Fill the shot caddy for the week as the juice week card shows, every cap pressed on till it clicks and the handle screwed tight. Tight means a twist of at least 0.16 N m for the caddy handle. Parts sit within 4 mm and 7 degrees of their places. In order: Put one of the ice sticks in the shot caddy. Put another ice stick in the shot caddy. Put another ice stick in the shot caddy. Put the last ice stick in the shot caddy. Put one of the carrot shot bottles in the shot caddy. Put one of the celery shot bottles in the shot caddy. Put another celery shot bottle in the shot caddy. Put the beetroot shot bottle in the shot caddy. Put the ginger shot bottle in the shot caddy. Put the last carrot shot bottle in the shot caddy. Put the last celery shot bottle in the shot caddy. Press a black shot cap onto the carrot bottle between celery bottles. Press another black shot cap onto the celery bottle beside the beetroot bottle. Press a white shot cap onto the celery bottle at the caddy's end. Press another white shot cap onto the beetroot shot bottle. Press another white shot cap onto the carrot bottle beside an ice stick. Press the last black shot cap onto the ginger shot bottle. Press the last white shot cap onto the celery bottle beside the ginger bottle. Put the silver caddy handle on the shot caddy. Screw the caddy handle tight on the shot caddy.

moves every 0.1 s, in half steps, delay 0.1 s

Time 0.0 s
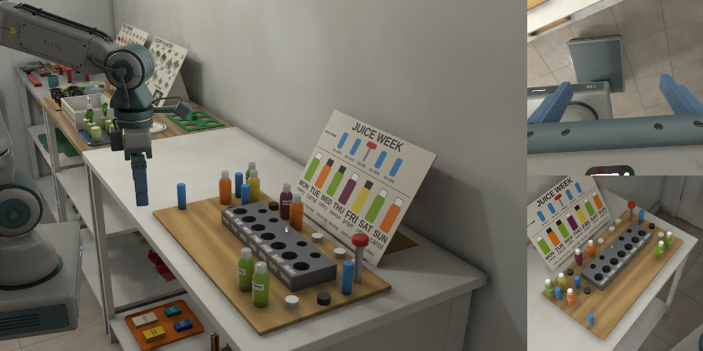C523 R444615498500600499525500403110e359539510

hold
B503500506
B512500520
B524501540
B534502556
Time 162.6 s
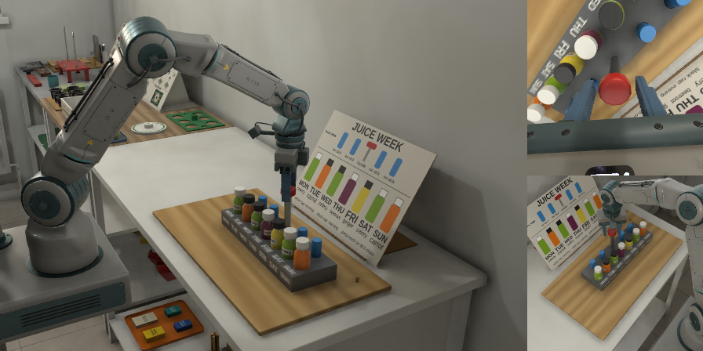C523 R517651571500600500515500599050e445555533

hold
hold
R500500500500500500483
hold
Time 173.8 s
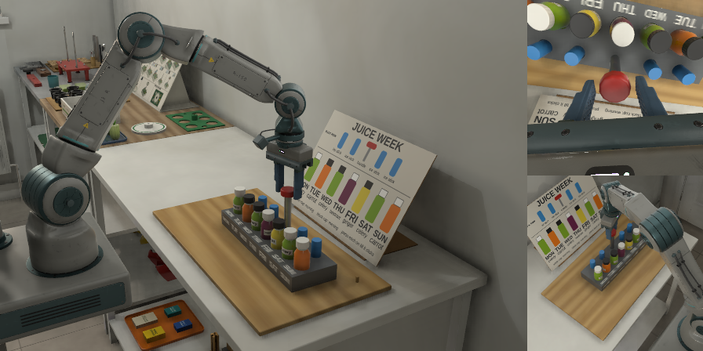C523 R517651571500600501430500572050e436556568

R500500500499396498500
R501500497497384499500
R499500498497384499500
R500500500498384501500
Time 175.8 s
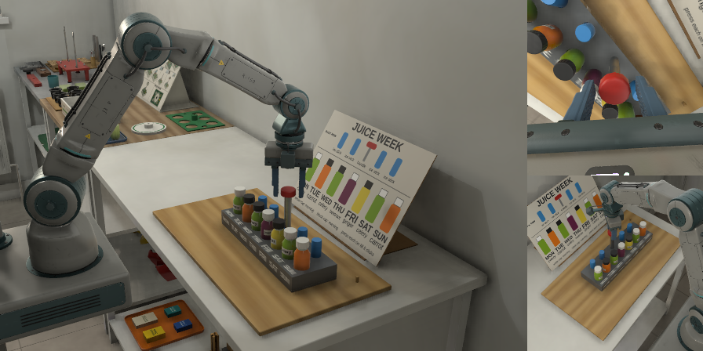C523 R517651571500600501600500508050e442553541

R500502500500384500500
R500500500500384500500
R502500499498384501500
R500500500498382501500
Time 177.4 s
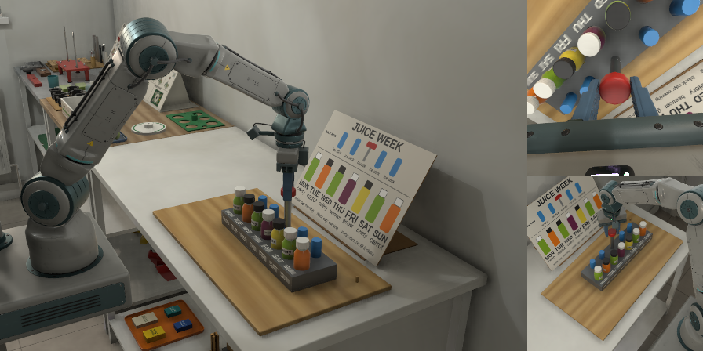C523 R517651571500600500525500597037e445555534

R500500500502606499500
R500500500502608499500
R501498502502608499500
R501498502501608497500
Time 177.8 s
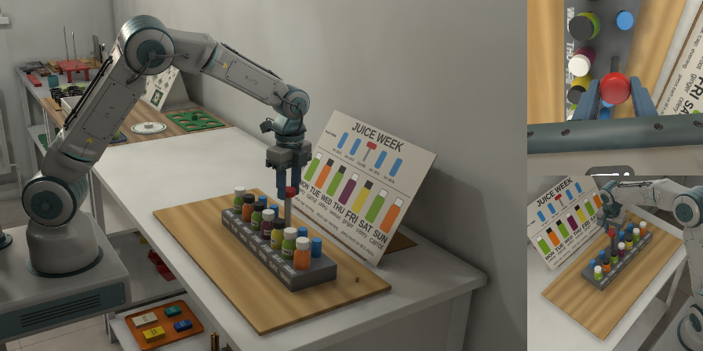C523 R516651571499600500584500554037e443554539

R501498502501608497500
R501498502501608497500
R501498502501608497500
R503498501501608497500
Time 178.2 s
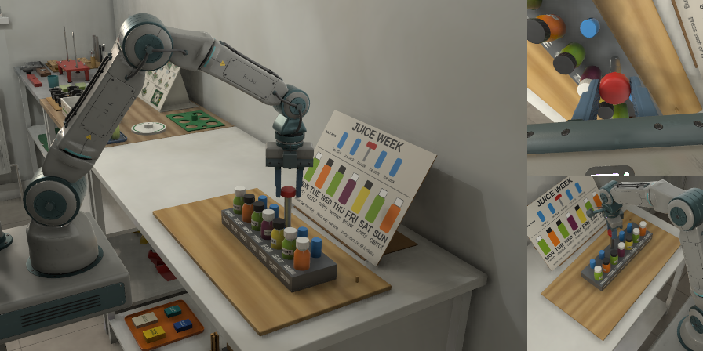C523 R516651571499600500598501481037e442553544

R503496501501608497500
R503496501501608497500
R503496501501608497500
R503496501501608497500
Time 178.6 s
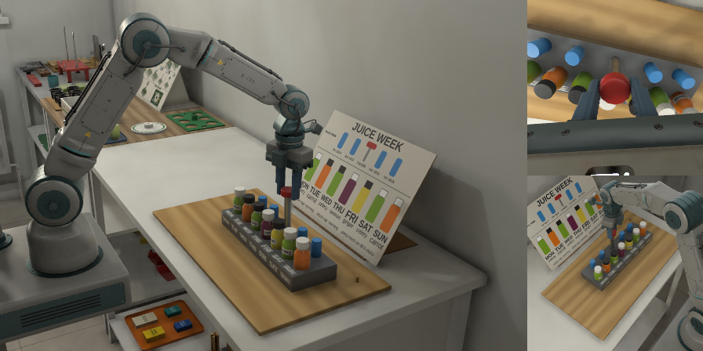C523 R516651571499600501557501418037e440553548

R503496501501608497500
R503496501501606497500
R503496501500606500500
R503496501500608500500
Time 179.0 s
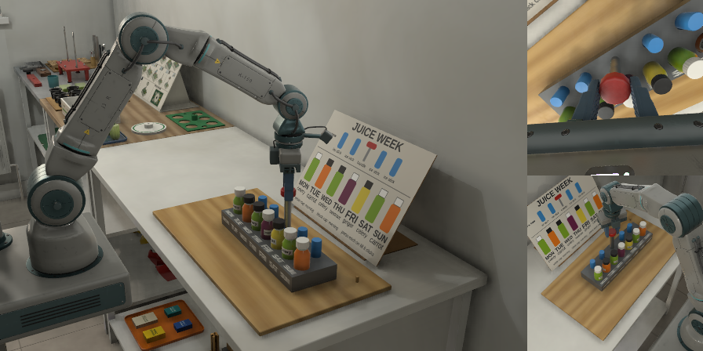C523 R516652571500600501485501401037e439553553

R503494501502608499500
R503494501501608497500
R503494501501608497500
R503494501502608499500
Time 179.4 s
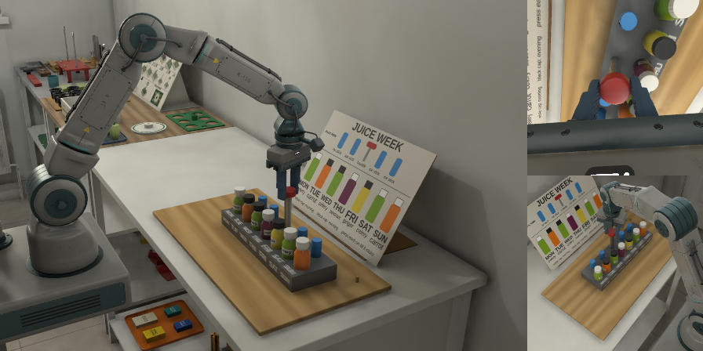C523 R516652571500600501420500440037e438553558

R503494501502608499500
R500494500502608499500
R500494500502608499500
R500494500500598500500
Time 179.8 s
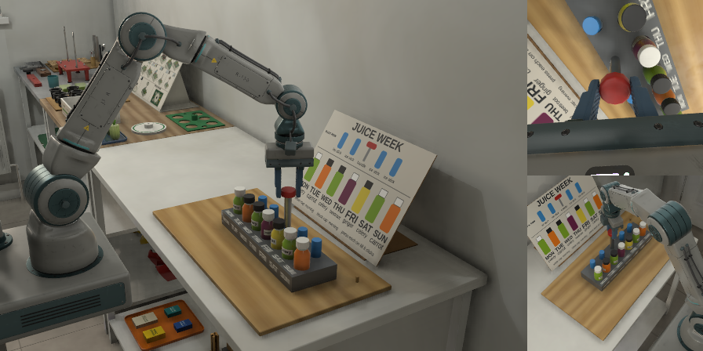C523 R516652571500600501401500512037e437554563

R500494500500584500500
R500494500500564500500
R500494500500548500500
R500496500500534500500
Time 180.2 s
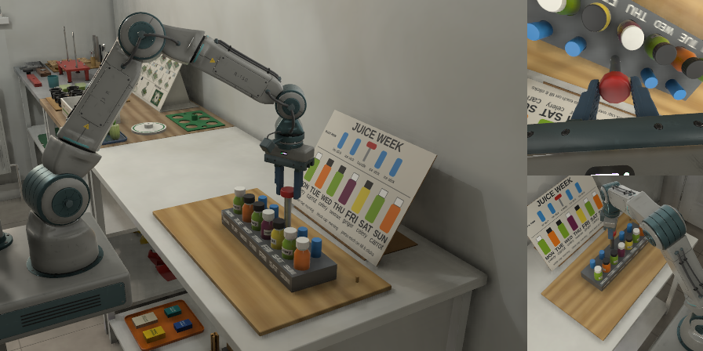C523 R517651571500600501420500561038e436555566

R500496500500526500500
R497496499500518500500
hold
hold
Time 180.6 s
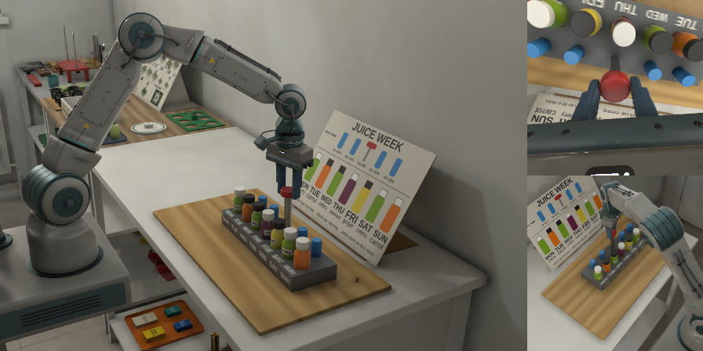C523 R517651571500600501430500572037e436556567

R498498501500502500533
hold
hold
R499500498
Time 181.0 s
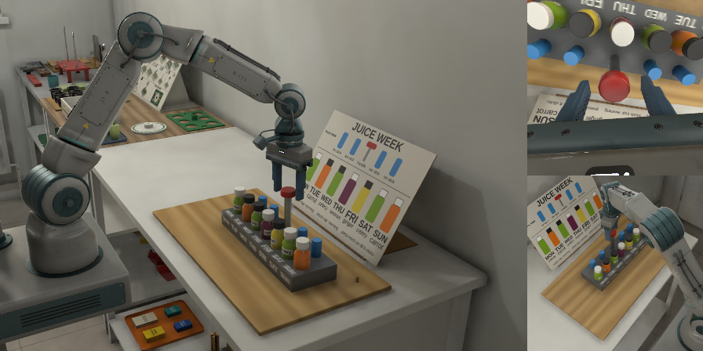C523 R517651571501600501431500572070e435556567

R499496498
R499480498
R497460499
R491442495
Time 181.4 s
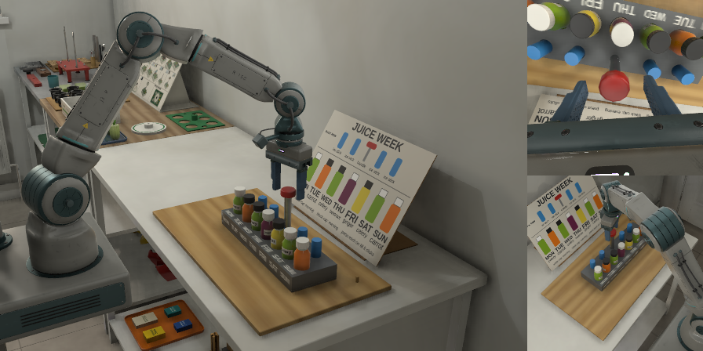C523 R517648571500600501431500573070e434554566

R480434489
R462442477
R445458467
R433476461
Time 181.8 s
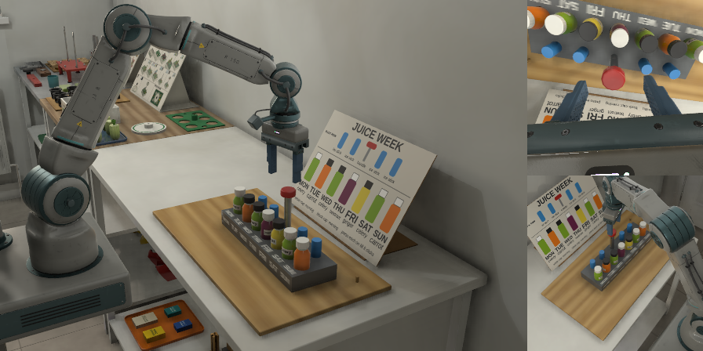C523 R513637569501600501431500572070e428550563

R431488462501500502500
R443496468
R460498478
R480500489
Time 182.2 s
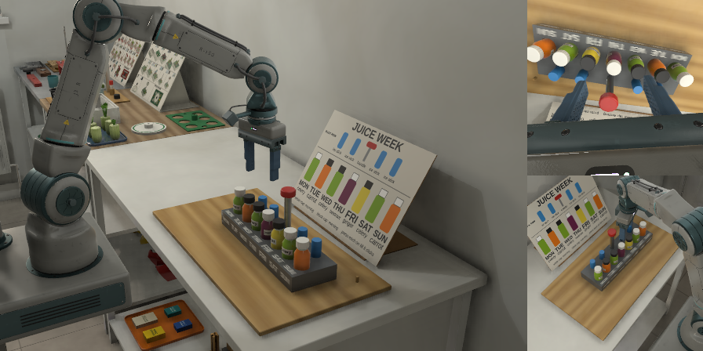C523 R499634561500600501431500572070e415543553

hold
R499500498
hold
hold
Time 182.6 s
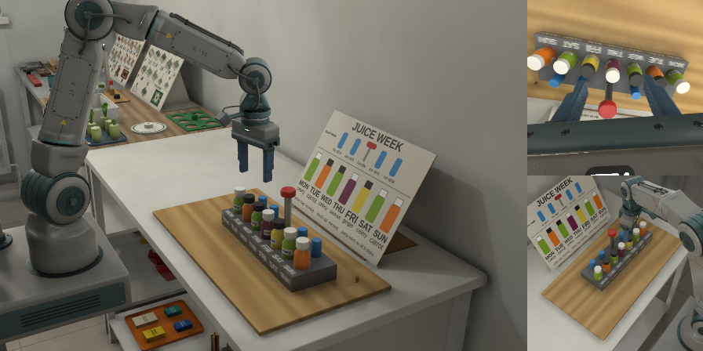C523 R497634560500600501431500572070e415542552

hold
hold
hold
hold
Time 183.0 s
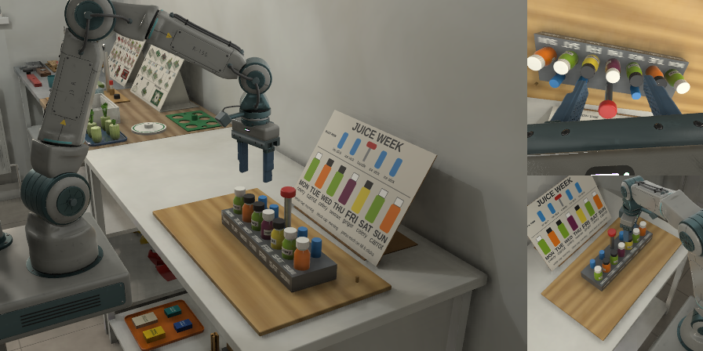C523 R497634560500600501431499572070e415542552

hold
hold
hold
hold
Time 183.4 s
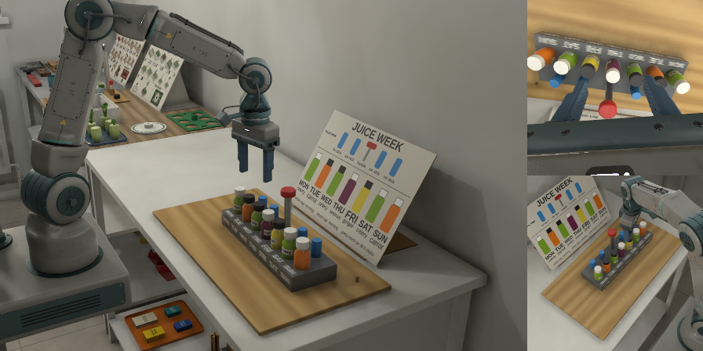C523 R497634560500600501431499572070e415542552

done
